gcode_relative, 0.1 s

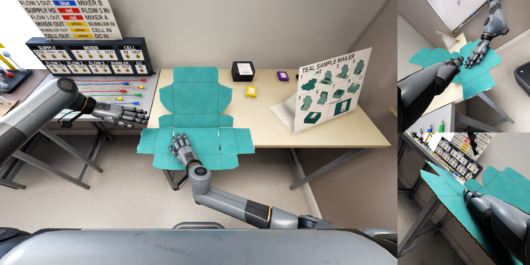R 448 74 811, 37 15 -92, 85 35 40, 28, tips 58 103 74, 33 142 96, 6 153 101, -22 144 97. L 511 311 957, 2 -14 -99, -17 98 -14, 27, tips 58 -104 74, 33 -143 96, 6 -151 104, -22 -144 97. Base. Head 0 55. Camera 119 -1 1481, 57 0 -82, 0 -100 0

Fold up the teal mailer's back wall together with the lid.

T1 G91 G1 X0.0 Y0.0 Z0.0 A0.0 B0.0 C0.0 S13.4
T1 M100 (middle) 0.0 0.7 -1.0
T1 M100 (ring) 0.0 -1.7 1.1
T2 G91 G1 X0.0 Y0.0 Z0.0 A0.0 B0.0 C0.0 S36.3
T2 M100 (thumb) 13.0 19.0 13.0
T2 M100 (index) -1.0 7.0 7.0
T2 M100 (middle) 0.0 8.8 8.8
T2 M100 (ring) -0.1 4.0 4.0
